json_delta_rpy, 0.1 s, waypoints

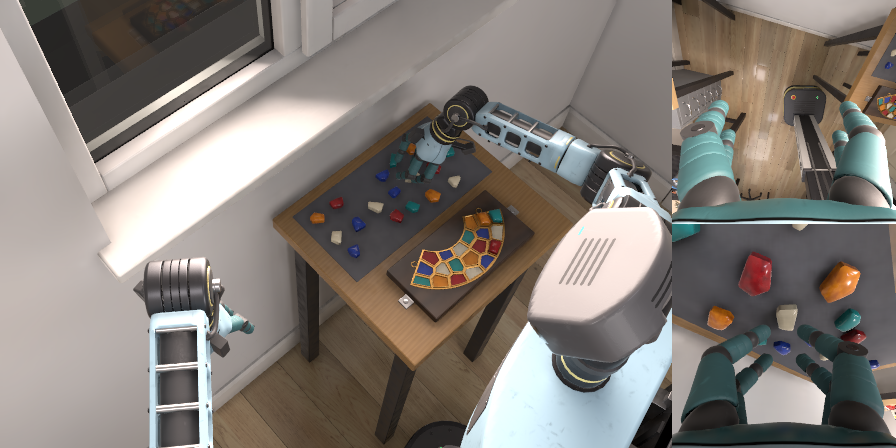R 500 -414 40, 33 24 -91, -59 80 0, 27, tips 19 -21 131, 19 22 131, -19 22 131, -19 -21 131. L 457 219 390, 0 0 -100, 0 -100 0, 112, tips 19 66 131, 19 -66 131, -19 -66 131, -19 66 131. Base. Camera 131 406 1366, 27 -41 -87, -81 -58 2

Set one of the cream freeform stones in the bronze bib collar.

{"right": {"position": {"x": 0.0, "y": 0.0, "z": -2.0}, "rotation": {"roll": 0.1, "pitch": 0.0, "yaw": 0.5}, "index": {"index_x": 0.0, "index_y": 0.3, "index_z": -0.1}, "middle": {"middle_x": 0.0, "middle_y": 0.1, "middle_z": 0.0}, "ring": {"ring_x": 0.0, "ring_y": 0.0, "ring_z": -0.1}}, "left": {"position": {"x": -0.2, "y": 0.0, "z": -0.1}, "rotation": {"roll": -0.1, "pitch": -0.1, "yaw": 0.0}}, "base": {"forward": 0.1, "left": 0.4, "turn_left": 0.1}}
